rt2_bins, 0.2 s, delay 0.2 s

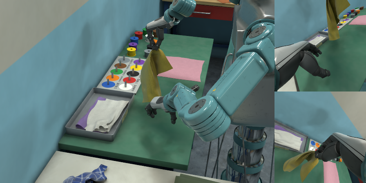R 412 -97 289, 3 -5 -100, 89 -45 5, 0, tips 14 37 124, 21 43 123, 4 48 125. L 340 98 91, -11 -35 -93, -92 40 -4, 69, tips 15 -5 125, 21 -89 126, 4 -89 125. Base. Camera 229 1361 917, 15 -86 -49, -98 -18 2

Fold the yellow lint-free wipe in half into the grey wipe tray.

0 128 126 129 128 128 118 255 128 128 128 128 128 128 128 128 128 132 124 131 118 135 136 53 128 129 128 128 127 128 128 127 128 128 128 128
